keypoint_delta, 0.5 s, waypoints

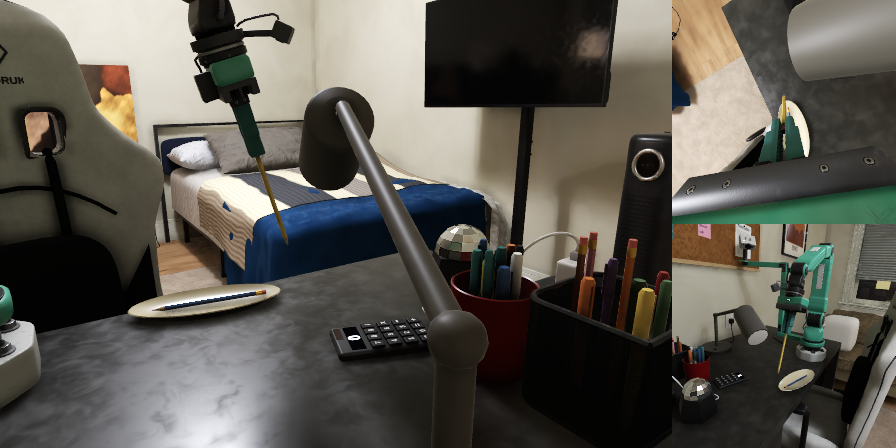R -116 58 659, 24 96 17, 33 8 -94, 6. Camera 300, 0 25 97, 100 2 0

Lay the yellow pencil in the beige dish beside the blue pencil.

R386644478428513452431507443
